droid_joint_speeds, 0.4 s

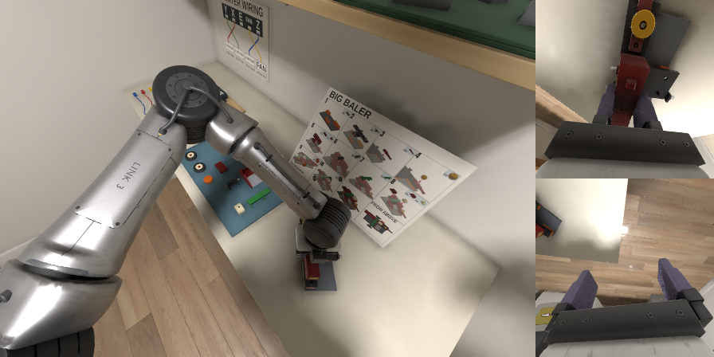R joints 143 72 -114 134 119 -99 61, 317 -317 318, 0 0 -100, 0 -100 0, 94. L joints 104 18 -119 115 93 -62 125, 414 35 70, -1 0 -100, 54 -84 -1, 29. Torso joints 423. Base. Head 34 54. Camera 221 41 603, 49 33 -81, 55 -83 0

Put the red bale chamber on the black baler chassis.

[0.00, 0.00, 0.00, 0.00, 0.00, 0.00, 0.00, 0.00, -0.04, -0.01, -0.02, -0.02, -0.05, 0.02, 0.02, 1.00, 0.000, 0.000, 0.000, 0.000, 0.00, 0.00]
